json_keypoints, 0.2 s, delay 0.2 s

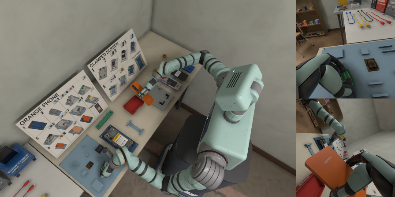R 473 -96 147, 42 34 -84, 9 91 41, 69, tips 13 -1 104, 17 80 106, 4 81 105. L 500 362 5, 55 -12 -82, 15 -96 24, 11, tips 15 -23 91, 14 -56 92, 5 -37 62. Base. Camera 251 484 1105, 16 -50 -85, -91 -41 7
{"right": {"points": [422.4, -136.1, 248.1, 469.0, -136.2, 128.9, 477.0, -55.4, 165.1], "thumb": [12.7, -1.2, 104.4], "index": [17.3, 79.9, 105.5], "middle": [3.5, 80.8, 105.2]}, "left": {"points": [433.4, 376.5, 104.3, 502.1, 347.7, 9.0, 497.4, 377.0, 1.6], "thumb": [14.6, -23.0, 90.5], "index": [14.5, -55.9, 91.6], "middle": [5.3, -36.5, 62.1]}, "base": [0.0, 0.0, 0.000]}

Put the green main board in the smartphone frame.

{"right": {"points": [422.6, -136.2, 248.0, 469.8, -129.5, 131.9, 476.5, -62.3, 162.0], "thumb": [14.7, 19.8, 104.4], "index": [17.4, 63.3, 106.2], "middle": [3.8, 73.7, 105.1]}, "left": {"points": [433.5, 376.4, 104.3, 501.4, 352.7, 7.7, 498.3, 371.9, 2.9], "thumb": [14.6, -24.9, 89.6], "index": [15.7, -51.7, 89.9], "middle": [5.3, -36.5, 59.1]}, "base": [0.0, 0.1, 0.000]}
